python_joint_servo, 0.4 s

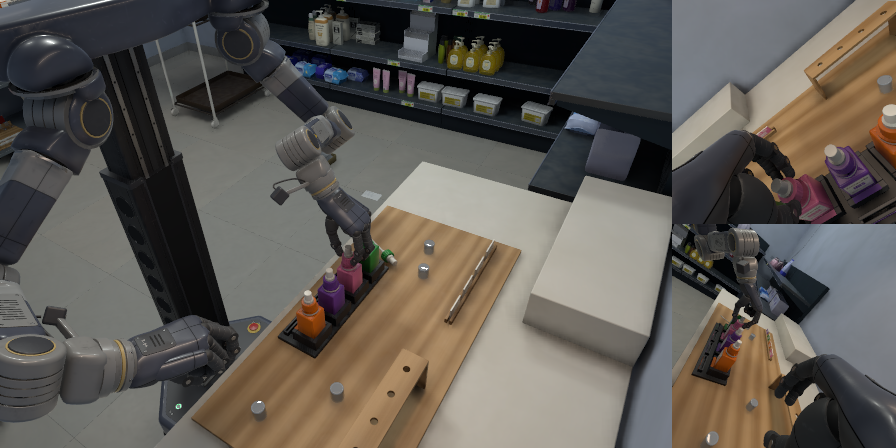R joints 75 61 -65 72 111 -91 -77, 465 -347 230, 12 32 -94, 32 88 34, 36, tips 15 22 124, 24 72 125, 6 72 125, -10 40 66, -22 40 59. L joints 30 37 -83 108 6 -91 59, 444 39 125, 0 0 -100, -100 0 0, 22, tips 15 -29 124, 24 -66 125, 6 -67 125, -10 -41 65, -21 -39 59. Torso joints 684. Base. Camera 859 -578 803, -45 63 -63, 84 55 -5
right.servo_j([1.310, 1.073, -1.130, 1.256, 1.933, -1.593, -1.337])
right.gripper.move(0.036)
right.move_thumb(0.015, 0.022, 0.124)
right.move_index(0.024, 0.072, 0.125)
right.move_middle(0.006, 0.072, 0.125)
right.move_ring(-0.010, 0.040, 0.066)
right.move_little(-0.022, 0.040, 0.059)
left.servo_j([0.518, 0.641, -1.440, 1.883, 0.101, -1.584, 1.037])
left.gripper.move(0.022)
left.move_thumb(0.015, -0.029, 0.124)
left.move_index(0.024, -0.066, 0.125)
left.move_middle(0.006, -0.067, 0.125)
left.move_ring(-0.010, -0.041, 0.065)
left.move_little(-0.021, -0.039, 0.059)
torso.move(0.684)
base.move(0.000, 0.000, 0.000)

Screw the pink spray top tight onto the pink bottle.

right.servo_j([1.310, 1.073, -1.130, 1.258, 1.932, -1.592, -1.336])
right.gripper.move(0.035)
right.move_little(-0.021, 0.040, 0.059)
left.servo_j([0.596, 0.661, -1.482, 1.897, 0.179, -1.489, 0.909])
left.gripper.move(0.004)
left.move_thumb(0.019, -0.059, 0.112)
left.move_index(0.022, -0.049, 0.120)
left.move_middle(0.006, -0.051, 0.118)
left.move_ring(-0.010, -0.041, 0.061)
left.move_little(-0.020, -0.039, 0.055)
